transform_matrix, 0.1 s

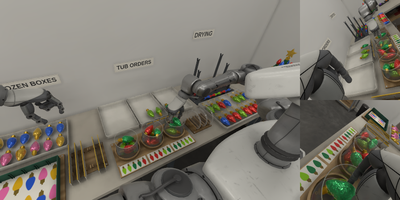R 456 -67 100, 1 -13 -99, -6 99 -13, 22, tips 14 23 134, 16 74 135, 7 48 67, -11 47 60. L 521 480 314, 6 -16 -99, -36 92 -17, 28, tips 14 -21 134, 17 -81 136, 7 -47 80, -11 -44 71. Base. Camera 31 329 685, 69 -37 -62, -46 -89 2
right matrix: -0.998 -0.065 0.008 0.456 -0.065 0.990 -0.129 -0.067 0.000 -0.129 -0.992 0.100; gripper: 0.022; thumb: 0.014 0.023 0.134; index: 0.016 0.074 0.135; middle: 0.007 0.048 0.067; ring: -0.011 0.047 0.060
left matrix: -0.930 -0.363 0.063 0.521 -0.368 0.916 -0.159 0.480 0.000 -0.171 -0.985 0.314; gripper: 0.028; thumb: 0.014 -0.021 0.134; index: 0.017 -0.081 0.136; middle: 0.007 -0.047 0.080; ring: -0.011 -0.044 0.071
base: 0.000 0.000 0.000

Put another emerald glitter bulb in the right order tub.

right matrix: -0.998 -0.064 0.012 0.457 -0.065 0.974 -0.218 -0.071 0.003 -0.219 -0.976 0.085; gripper: 0.006; thumb: 0.014 0.035 0.132; index: 0.018 0.063 0.132
left matrix: -0.930 -0.363 0.063 0.521 -0.368 0.916 -0.160 0.480 0.001 -0.172 -0.985 0.313; thumb: 0.013 -0.021 0.134; middle: 0.007 -0.047 0.079
